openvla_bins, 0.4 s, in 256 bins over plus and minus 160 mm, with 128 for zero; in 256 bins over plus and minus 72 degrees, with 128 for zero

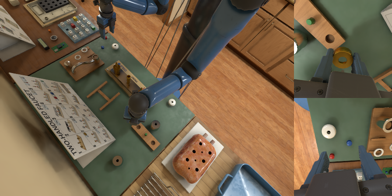R -229 -374 893, -19 42 89, -59 68 -44, 62. L -68 111 766, -17 41 90, -98 -18 -10, 40. Base. Camera 1702, 13 -40 -91

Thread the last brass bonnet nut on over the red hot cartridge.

128 128 128 128 128 128 169 144 68 122 140 99 71 79 128 128 128
